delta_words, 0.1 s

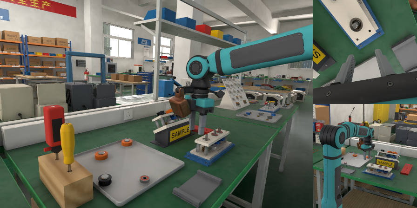R 158 218 664, 1 100 0, 45 0 -89, 44. Camera 340, 1 19 98, 100 -4 0

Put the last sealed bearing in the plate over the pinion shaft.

R left 45 down 17 near 39 cw 9
